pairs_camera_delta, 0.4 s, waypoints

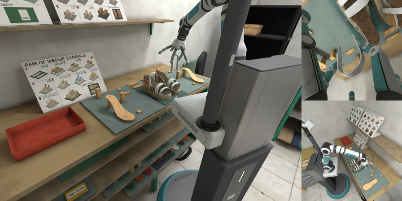R 176 -310 1166, -21 73 65, -67 -59 45, 158, tips 0 -119 127, 42 -13 152, 69 95 129, -69 95 129, -39 -12 152. Base. Camera 543, 2 -86 -51

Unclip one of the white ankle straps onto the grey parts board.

position x=+36 y=+48 z=+58 rotation rx=-0.4 ry=-0.1 rz=-0.8 thumb thumb_x=+0 thumb_y=+0 thumb_z=+0 index index_x=-8 index_y=+1 index_z=-1 middle middle_x=+0 middle_y=+0 middle_z=-1 ring ring_x=+0 ring_y=+0 ring_z=-1 little little_x=+8 little_y=+1 little_z=-2
